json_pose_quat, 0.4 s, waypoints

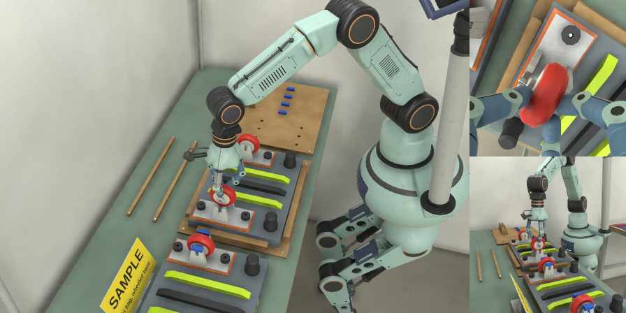R 468 248 138, 2 6 -100, -22 -97 -6, 20, tips 0 -24 146, 10 11 143, -11 11 143. Base. Camera 384 1141 1074, 5 -73 -68, -100 -7 1
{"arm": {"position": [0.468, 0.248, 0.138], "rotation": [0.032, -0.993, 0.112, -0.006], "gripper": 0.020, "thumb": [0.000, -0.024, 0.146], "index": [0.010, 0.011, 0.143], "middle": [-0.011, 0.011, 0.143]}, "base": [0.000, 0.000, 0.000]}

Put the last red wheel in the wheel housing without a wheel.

{"arm": {"position": [0.468, 0.248, 0.132], "rotation": [0.033, -0.993, 0.112, -0.006], "gripper": 0.006, "thumb": [0.000, -0.011, 0.141], "index": [0.005, 0.001, 0.139], "middle": [-0.005, 0.004, 0.139]}}
